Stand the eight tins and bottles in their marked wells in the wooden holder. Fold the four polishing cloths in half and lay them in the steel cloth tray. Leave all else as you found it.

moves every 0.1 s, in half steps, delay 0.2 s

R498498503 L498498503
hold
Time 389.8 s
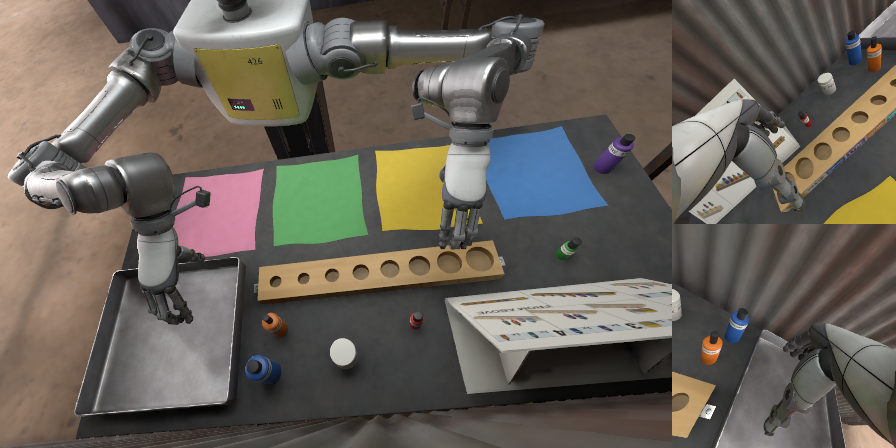C560 R413648305500600500488500401104t509490633i525612635m507613635r489613631e337619361 L538643333500600500512500599104t509510633i525388635m507387635r489387631e586623429

Rr500489501
Rr499455493
Ri501500500r499437468
Rr500447443
Rr500476450
hold
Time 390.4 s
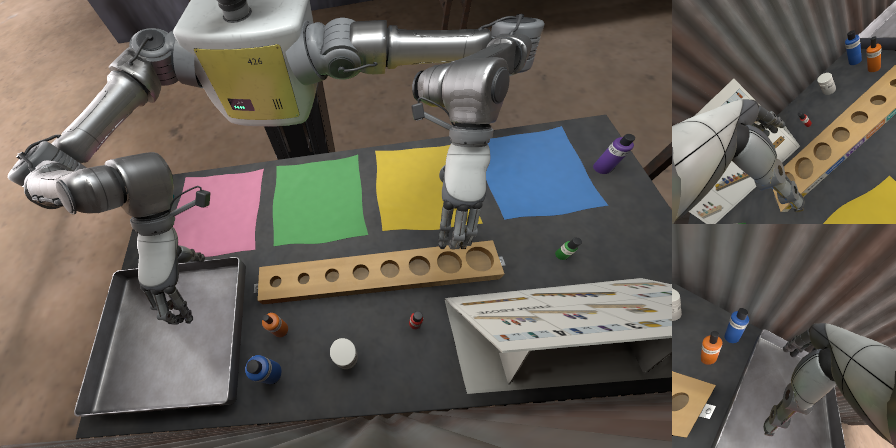C560 R413648305500600500488500401104t509490633i525612635m507613635r488567622e337619361 L538643333500600500512500599104t509510633i525388635m507387635r489387631e586623429

Rr501500492
Rt500501500i500499500m500499500
R493498507500502500500r501500499
R485498514500504500500t500502500i500499500
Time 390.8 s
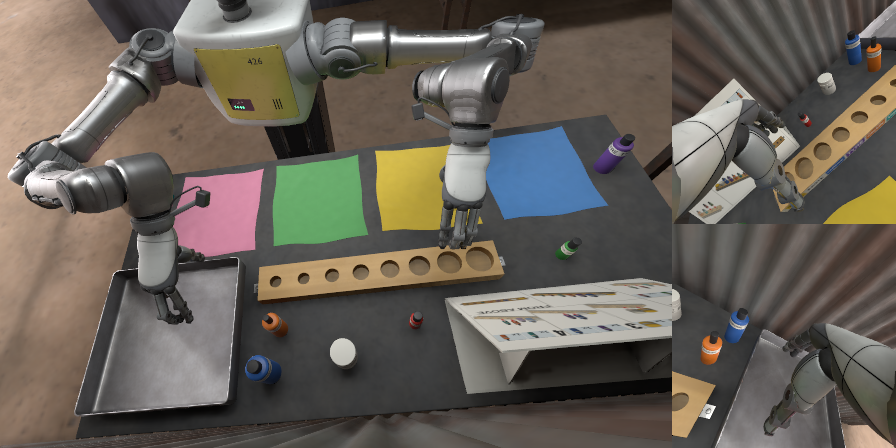C560 R413648305500600500488500401104t509490633i526612635m507613635r488543572e337619361 L538643333500600500512500599104t509510633i525388635m507387635r489387631e586623429

R472498529500508500500t500503501i500498501m500499500
R458498546500514500500t500501501e461482517 Le501496496
R443498560500518500500t500502500e447456527
R432496570500522500500t500499500i500500499e439446535
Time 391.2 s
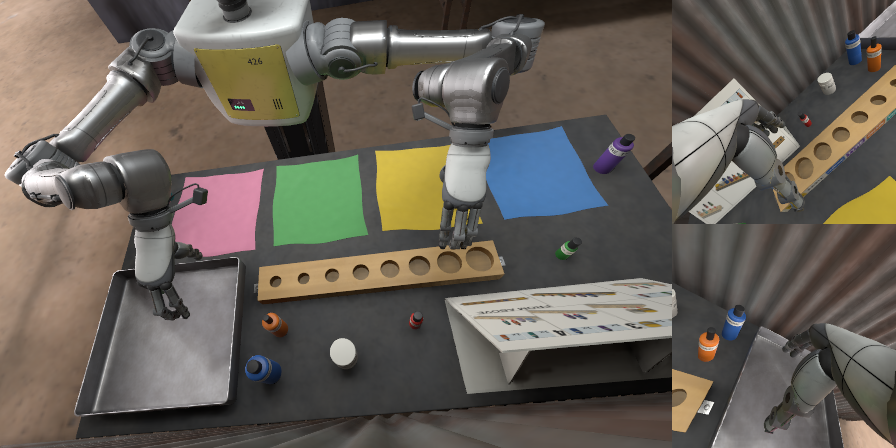C560 R410648307500600500485500401103t509492633i526611635m507612635r489543572e334619362 L538643333500600500512500599104t509510633i525388635m507387635r489387631e586623429

R427496573500524500500t500502500i500499500m500497500e439436543
R426496575503524500500t500503501i500501500e441424549 L499496502
R427496576503524500500t500514503i500498501m500492501r500500497e446440550
R427496576503526500500t500499500i500504499m500498500r500501500e450452551
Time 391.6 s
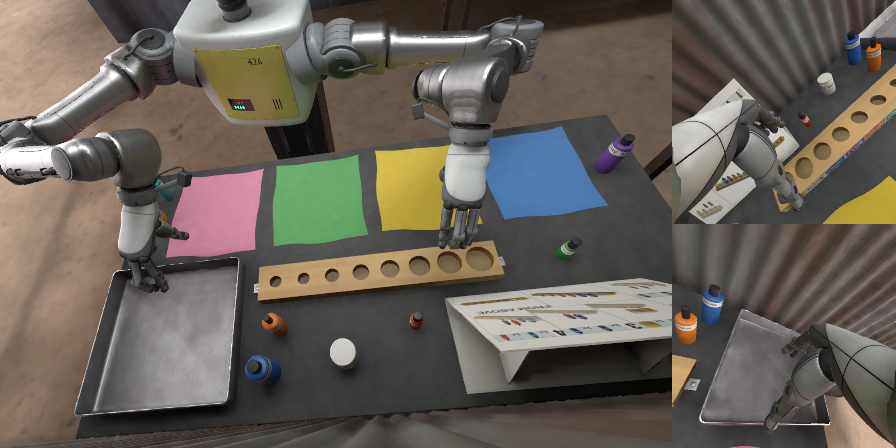C560 R397648321500600498469499405100t509493634i525606637m507611635r489543571e321608370 L538643333500600500512500599104t509510633i525388635m507387635r489387631e586624428

R426496575502526501500t500497499i500501499m500498500r500500501e451458553
R426496575503524502500t499495498e454452558
R427498576504524501500t500501499i500499499m500498500e455460561
R427496576503524500500i500498500m500499500e454476563
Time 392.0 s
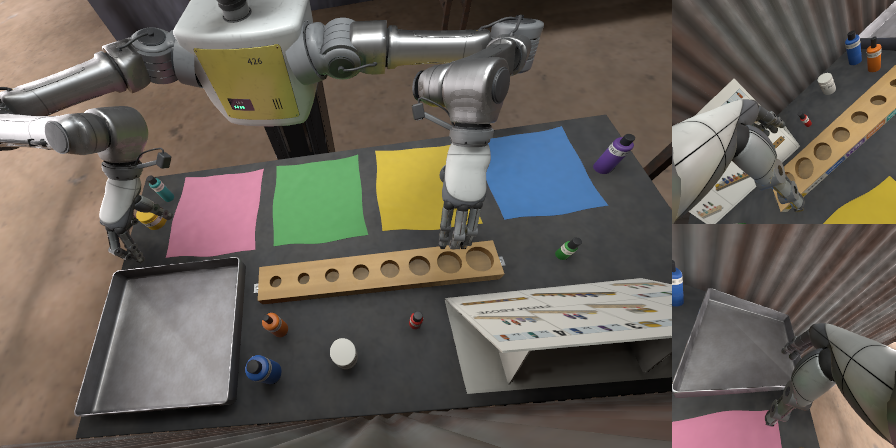C560 R381647337501600498452499412094t510496635i525607636m507606636r489544571e309596382 L538643333500600500512500599104t509510633i525388635m507387635r489387631e586624428

R426498575502524501500t500510501i500496501m500494500r500500498e453488564
R427500573502524501500t500500499i500499500m500499500r500500499
R434506566502520501500t500503500m500499500
R443514558502516501500t500511500i500495500m500495499r500500498
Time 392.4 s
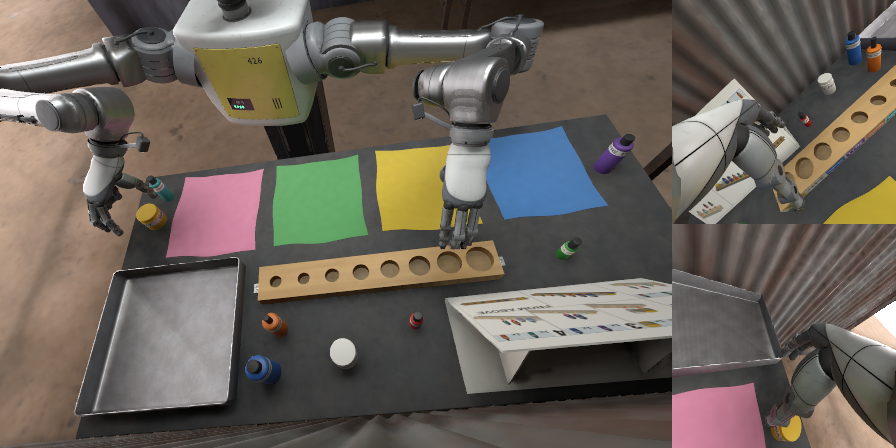C560 R366647353500600499438499422089t510499634i525605636m506603636r489543571e298590396 L538642333500600500512500599104t509510633i525388635m507387635r489387631e586623428

R454526546502512501500t500498500i500499500m500501500r500500501
R464536534
R473538525i500502499
R478536521
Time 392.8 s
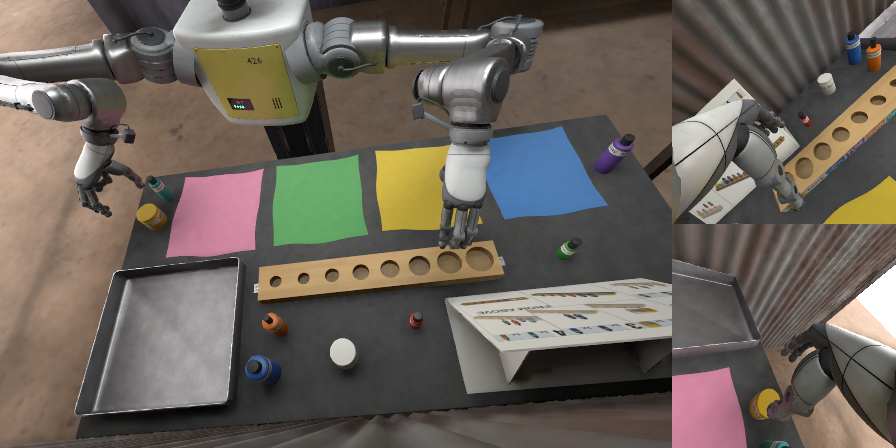C560 R354650365500600499428499430078t511507635i525601636m506599635r489543570e290591409 L538642333500600500512500599104t509510633i525388635m507387635r489387631e586623428

R481526516
R489516512
R494508508
hold
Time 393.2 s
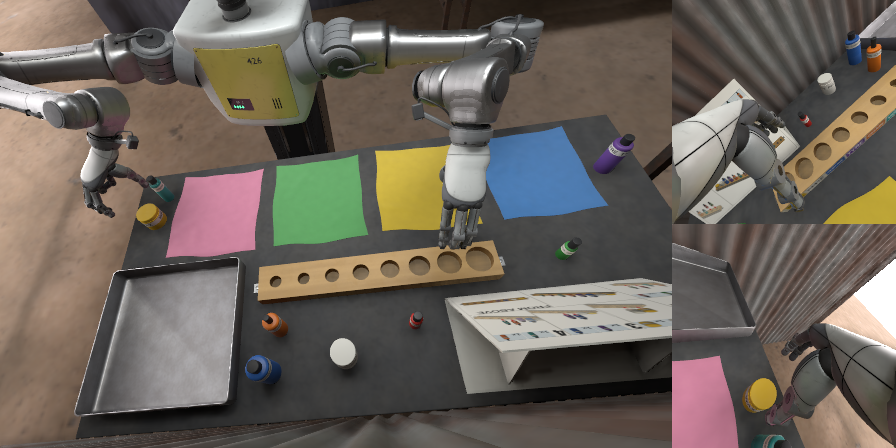C560 R349658369500600499428499431089t510498634i525603635m506603636r489543571e287594415 L538642333500600500512500599104t509510633i525388635m507387635r489387631e586623428

R499500502
hold
hold
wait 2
R498498503
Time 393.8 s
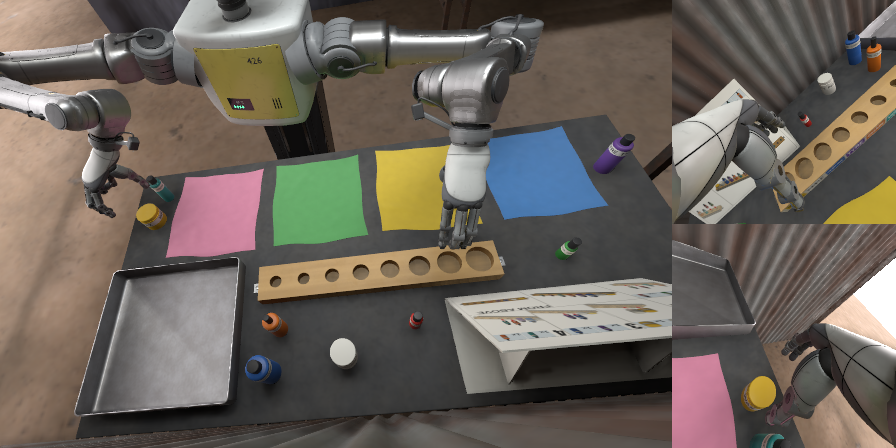C560 R348659370500600499428499431089t510498634i525603635m506603636r489543571e286594416 L538642333500600500512500599104t509510633i525388635m507387635r489387631e586623428

hold
R499498504
hold
hold
R499508502t500501500i500497500m500498500
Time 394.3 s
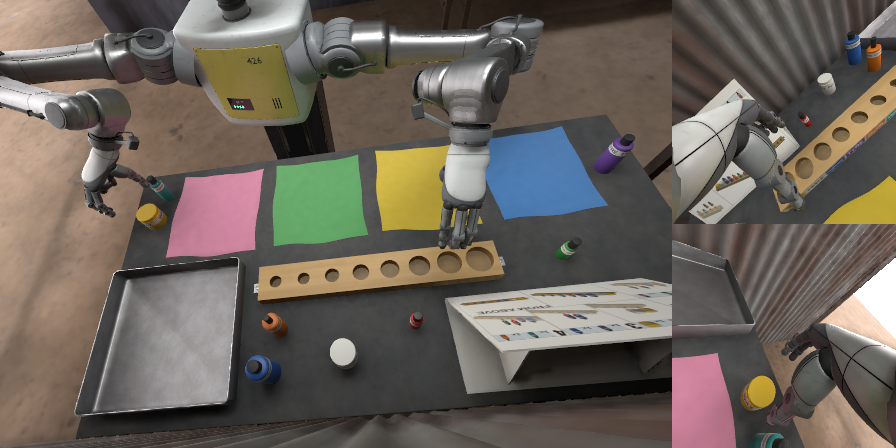C560 R348659370500600499428499431089t510498634i525603635m506603636r489543571e286594416 L538642333500600500512500599104t509510633i525388635m507387635r489387631e586623428

R500522503501500498500t501504500i500495500m500495500
R500540503i500495500
R499552504t501504500i500496500m500495500
R499556504t500501500i500499500m501500500
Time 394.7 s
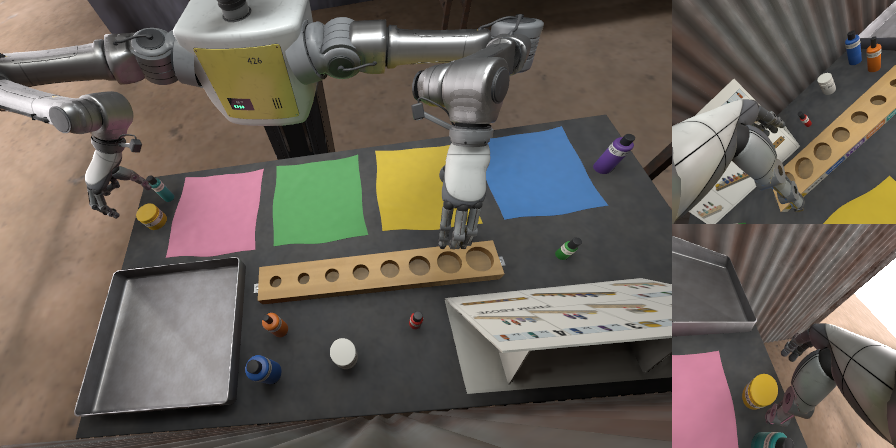C560 R348663370500600500428500431083t510501634i525599635m506600636r489543571e286595416 L538642333500600500512500599104t509510633i525388635m507387635r489387631e586623428

R502554504500500500500t500504500i500496500m500498499r500500499
R502548504t500501500i500498500m500499500r500501500e505524479
R500540503m500499500r500501500
R499526502t500507500i500497500m500496500r500500499
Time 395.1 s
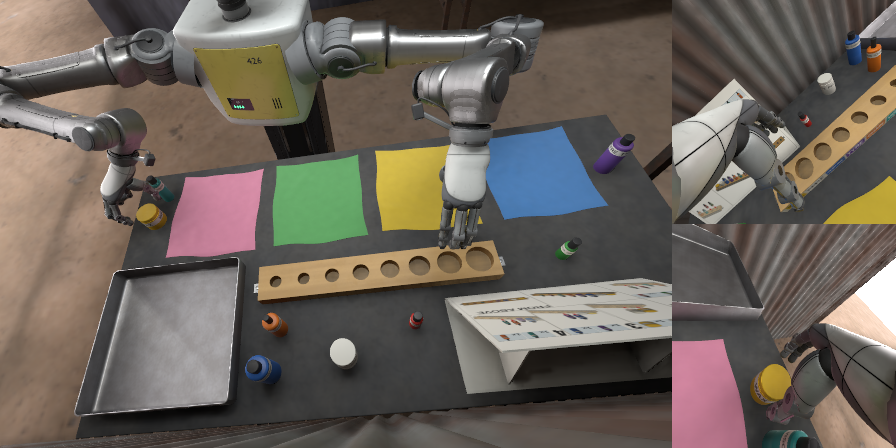C560 R349675371500600501428501431076t511504634i525596635m507597635r489543571e286602412 L538642333500600500512500599104t509510633i525388635m507387635r489387631e586623428

R498514503t500502500i500501500m500499500r500499500
R498506503
R499502502r500500501
hold
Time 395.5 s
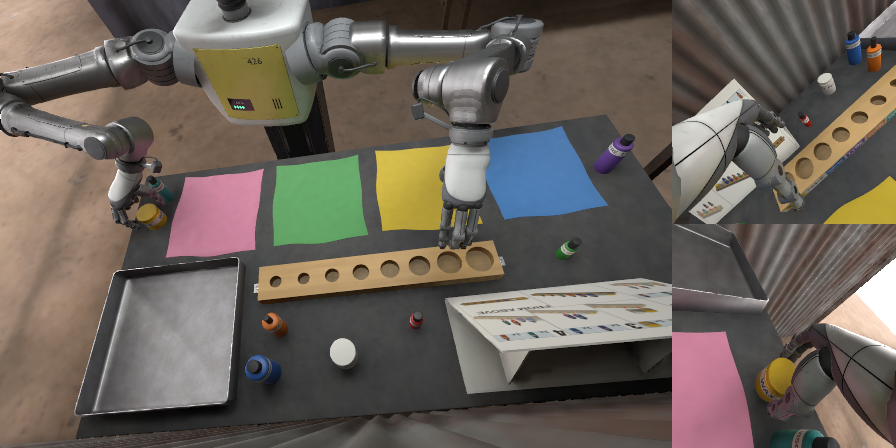C560 R348680371500600500428501431070t512508634i525594635m507595635r489543571e287605410 L538642333500600500512500599104t509510633i525388635m507387635r489387631e586623428

Rt500501500i500497500m500498500
Rt501504500i500494500m500495500
hold
Rt501504500i500494500m500495500
Rt501504500i500495500m500495500
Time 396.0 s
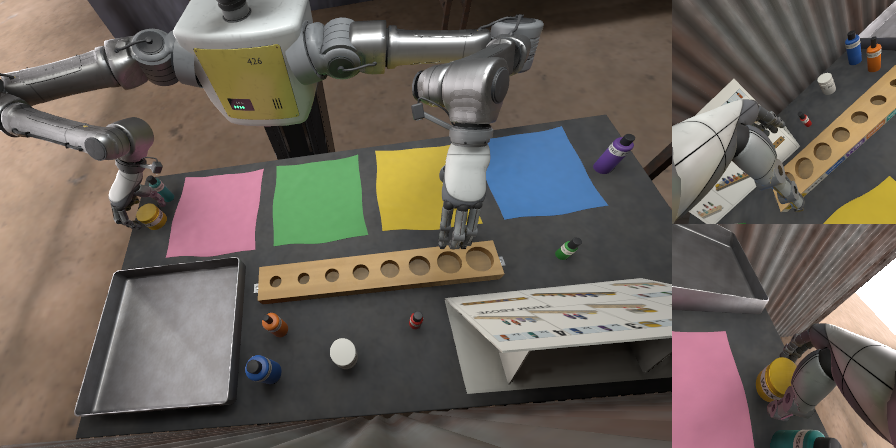C560 R348680371500600500428500431067t512509634i525592635m507592635r489544572e287605410 L538642333500600500512500599104t509510633i525388635m507387635r489387631e586623428

Rt501504500i500495500m500495500
Rt501504500i500495500m500495500
Rt501504500i500495500m500495500
Rt501504500i500501500m500495500
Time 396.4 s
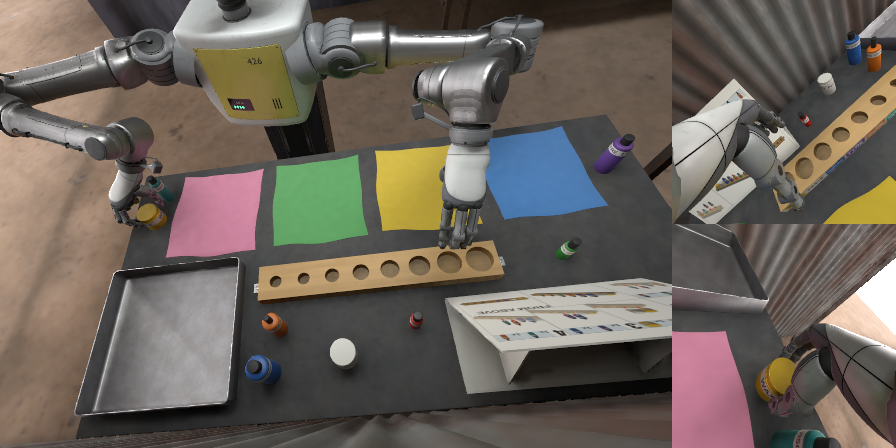C560 R348680371500600500428500431055t513514634i525585635m507586635r489544572e287605410 L538642333500600500512500599104t509510633i525388635m507387635r489387631e586623428

Rt500503500i500499500m500499500
Rt500509499i500496500m500497499r500500498
Rt501516498i499492499m500493498r500500497
Rt501517498i499492499m500492498r500500497
Rt501518498i499490499m500490498r500500497
Rt501518497r500500497
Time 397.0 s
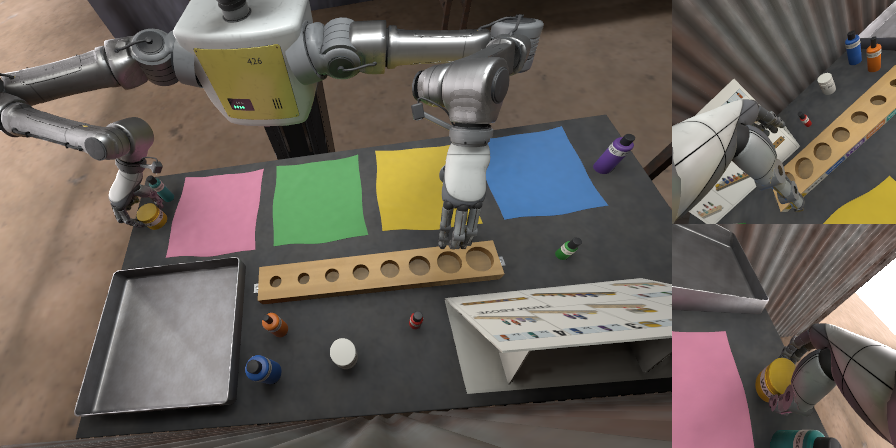C560 R348680371500600500428500431052t513516634i526583635m507584635r489544570e287605410 L538642333500600500512500599104t509510633i525388635m507387635r489387631e586623428

Rt501518497r500500497
Rt501518497r500500497
Rt501518497r500501497
Rt501518497r500501497
Rt501518497r500501497
